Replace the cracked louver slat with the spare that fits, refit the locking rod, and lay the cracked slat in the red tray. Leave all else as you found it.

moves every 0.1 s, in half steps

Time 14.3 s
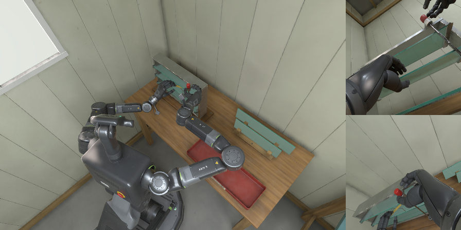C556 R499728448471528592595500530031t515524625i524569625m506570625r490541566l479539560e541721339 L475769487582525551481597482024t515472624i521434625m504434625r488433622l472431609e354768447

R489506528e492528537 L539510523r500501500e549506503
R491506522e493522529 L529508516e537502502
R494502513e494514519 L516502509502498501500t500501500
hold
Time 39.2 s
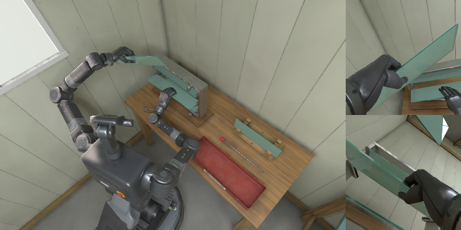C556 R471767479558525577510403523000t515538624i522553625m504553625r488551621l472551610e495779378 L424700483555581519456548424000t514462624i519447625m503449626r487451620l473452609e321714438

R545512542e503484509 Lr501503498
R549514543i498488494m500495497e503482511
R554516547
R552516540497502501500
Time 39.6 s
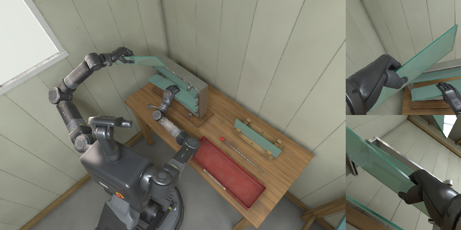C556 R476768486557524579509403523000t516538624i522553625m504552623r488550621l472551610e495776380 L422700483556581519456548424000t514462624i519447625m503449626r488451620l473452609e321714438

R546514532
R539512521
hold
hold
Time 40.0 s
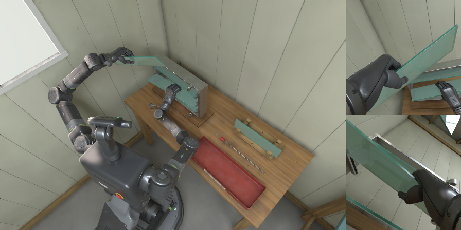C556 R477769488557524579510403523000t516538624i521553624m504551623r488550621l472551610e495776380 L422700482556581519456548424000t514462624i519447625m503449626r487451620l473452609e321714438

hold
R505502504500500500500
L505498504
hold
